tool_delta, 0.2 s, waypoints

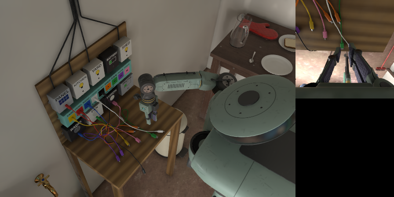R 12 1135 819, 8 100 -6, 58 0 81, 23. Base. Camera 1250, 0 77 64, 100 0 0

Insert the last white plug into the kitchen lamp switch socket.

R482514531496501454500 B500500500
